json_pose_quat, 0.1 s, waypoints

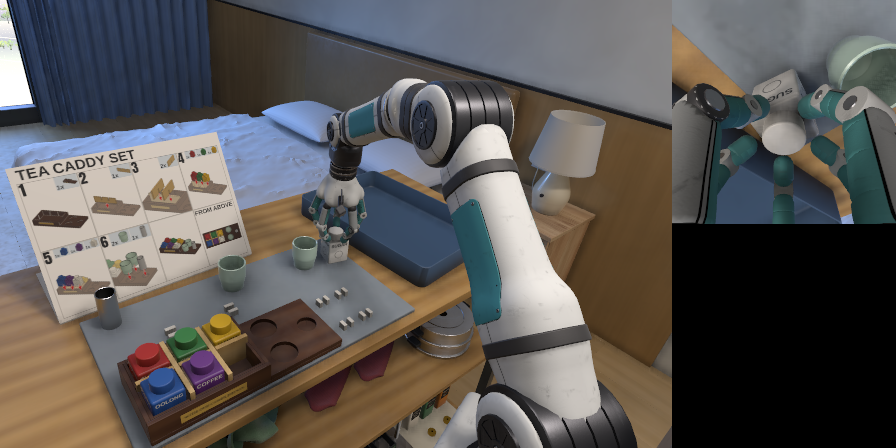R 604 -391 88, 6 -5 -100, 95 -31 7, 48, tips 0 -32 147, 30 -10 147, 18 26 146, -19 25 146, -30 -10 146. Camera 89 378 651, 48 -72 -51, -80 -59 8
{"arm": {"position": [0.604, -0.391, 0.088], "rotation": [0.037, 0.811, 0.584, 0.009], "gripper": 0.048, "thumb": [0.000, -0.032, 0.147], "index": [0.030, -0.010, 0.147], "middle": [0.018, 0.026, 0.146], "ring": [-0.019, 0.025, 0.146], "little": [-0.030, -0.010, 0.146]}}

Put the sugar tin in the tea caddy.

{"arm": {"position": [0.604, -0.392, 0.088], "rotation": [0.036, 0.808, 0.588, 0.014], "gripper": 0.032, "thumb": [0.000, -0.022, 0.147], "index": [0.020, -0.007, 0.147], "middle": [0.013, 0.018, 0.146], "ring": [-0.013, 0.018, 0.146], "little": [-0.021, -0.007, 0.146]}}
